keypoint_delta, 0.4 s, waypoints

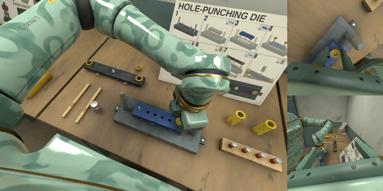R 383 100 178, -91 9 40, 35 -30 89, 110. L 112 397 164, 1 100 -1, 12 -1 -99, 38. Base. Camera 1331, 0 84 55, 100 0 0

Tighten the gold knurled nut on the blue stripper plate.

R500500500 L501501499540500528458499477 B500500500
